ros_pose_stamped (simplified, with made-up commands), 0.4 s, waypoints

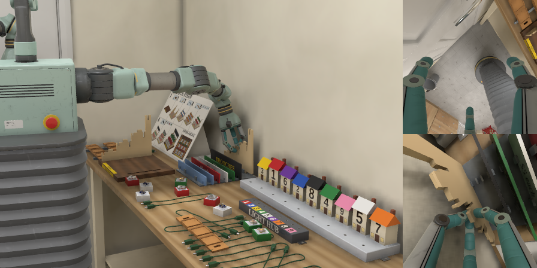R 328 -791 88, -20 -28 -94, 71 62 -34, 2, tips 0 -6 145, 13 8 146, -5 3 145. L 614 69 340, 0 0 -100, 0 -100 0, 142, tips 0 82 147, 71 -41 147, -71 -41 147. Base. Camera -1638 -74 666, 93 -27 -24, -27 -96 1
right_pose: {position: {x: 0.3283, y: -0.7908, z: 0.0883}, orientation: {x: -0.402, y: -0.899, z: 0.171, w: 0.036}}
right_gripper: {position: 0.0018}
right_thumb: {thumb_x: 0.0000, thumb_y: -0.0060, thumb_z: 0.1451}
right_index: {index_x: 0.0127, index_y: 0.0081, index_z: 0.1460}
right_middle: {middle_x: -0.0050, middle_y: 0.0026, middle_z: 0.1453}
left_pose: {position: {x: 0.6141, y: 0.0692, z: 0.3403}, orientation: {x: -1.000, y: 0.000, z: 0.001, w: 0.001}}
left_gripper: {position: 0.1421}
left_thumb: {thumb_x: 0.0000, thumb_y: 0.0820, thumb_z: 0.1466}
left_index: {index_x: 0.0711, index_y: -0.0410, index_z: 0.1465}
left_middle: {middle_x: -0.0711, middle_y: -0.0411, middle_z: 0.1465}
base: {forward: 0.0000, left: 0.0000, turn_left: 0.000}

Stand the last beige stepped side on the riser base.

right_pose: {position: {x: 0.3289, y: -0.7850, z: 0.1527}, orientation: {x: -0.390, y: -0.904, z: 0.172, w: 0.036}}
right_gripper: {position: 0.0329}
right_thumb: {thumb_x: 0.0000, thumb_y: 0.0191, thumb_z: 0.1267}
right_index: {index_x: -0.0213, index_y: -0.0120, index_z: 0.1175}
right_middle: {middle_x: 0.0261, middle_y: -0.0146, middle_z: 0.1149}
left_pose: {position: {x: 0.6140, y: 0.0691, z: 0.3404}, orientation: {x: -1.000, y: 0.000, z: 0.000, w: 0.000}}
base: {forward: 0.0001, left: -0.0001, turn_left: 0.000}
